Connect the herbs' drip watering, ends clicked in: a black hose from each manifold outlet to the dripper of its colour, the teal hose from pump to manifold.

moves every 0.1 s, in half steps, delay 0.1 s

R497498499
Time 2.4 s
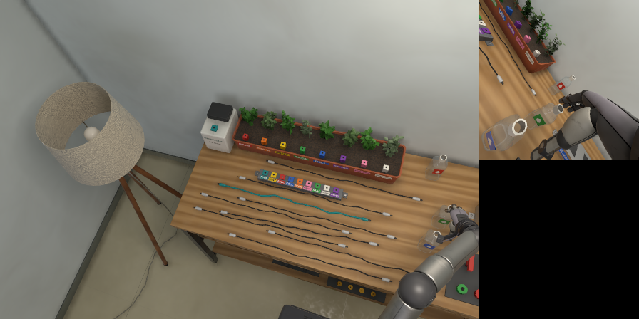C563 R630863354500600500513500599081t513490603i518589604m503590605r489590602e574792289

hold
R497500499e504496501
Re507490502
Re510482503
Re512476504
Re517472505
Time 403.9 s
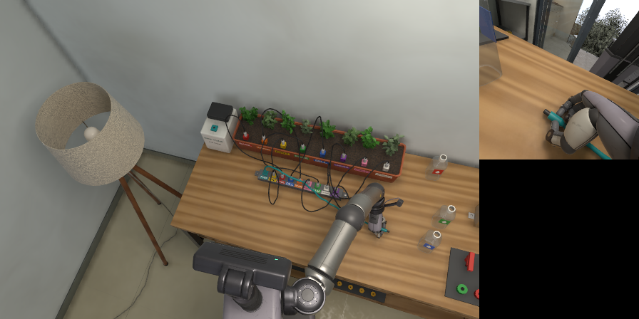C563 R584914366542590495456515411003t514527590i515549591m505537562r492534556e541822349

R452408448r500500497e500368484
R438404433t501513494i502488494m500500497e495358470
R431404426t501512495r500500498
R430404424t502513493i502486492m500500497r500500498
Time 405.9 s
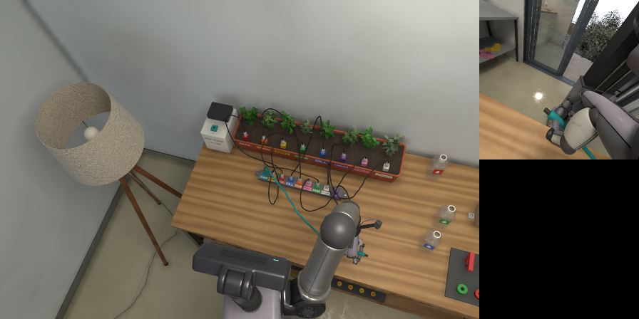C563 R552866331542590495456515411002t515529590i517548592m506538552r492537546e525760323

hold
R496500501
hold
hold
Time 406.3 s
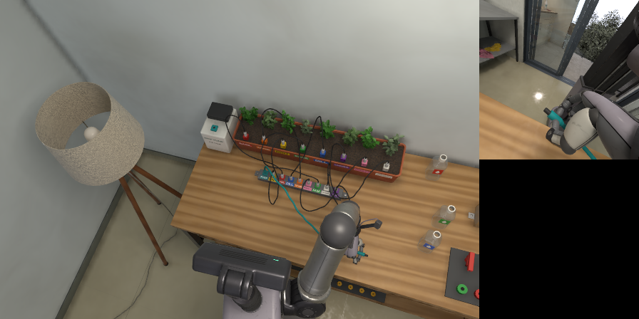C563 R552866331542590495456515411002t515528590i517548592m506538552r492537546e525760323

hold
hold
B500501500
B501506500
R498498500 B503515500
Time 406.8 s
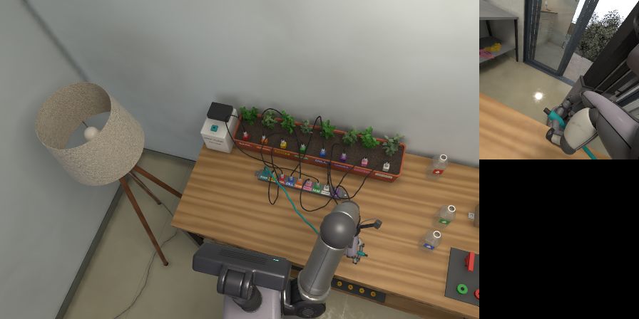C563 R552866331542590495456515411002t515528590i517548592m506538552r492537546e524760323

B505525500
B506534500
B508543501
B509550501
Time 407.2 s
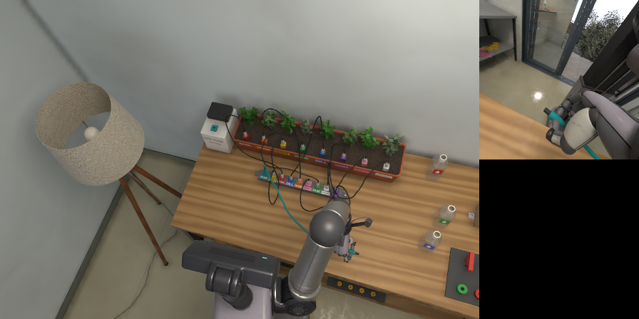C563 R542866333542590495456515411002t515528590i517548592m506538552r492537546e515760325

B510556500
B511560500
B512564501
B513567501
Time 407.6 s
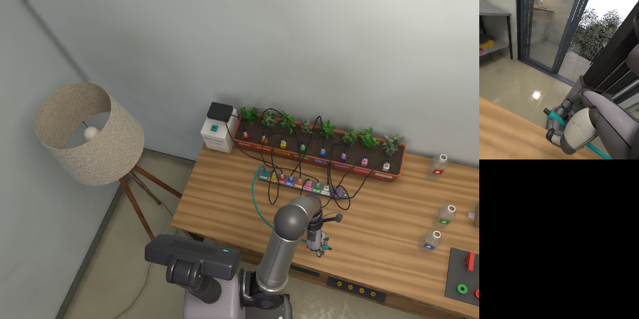C563 R519866338542590495456515411002t515528590i517548592m506538552r492537546e491760330

B513568501
B513568500
B512566500
B512563501
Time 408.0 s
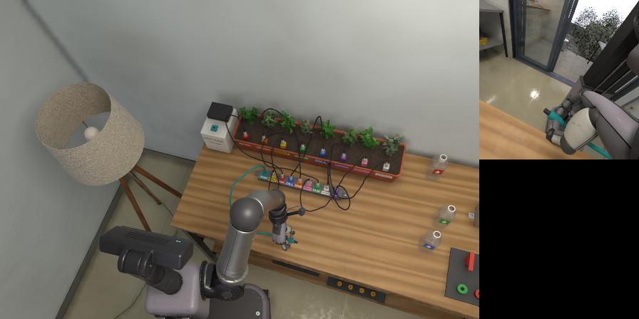C563 R489866345543590495457515411002t515528590i517548592m506538552r492537546e462760337

B511559501
Rt502508497m500500501 B510554500
B509547500
B507539501
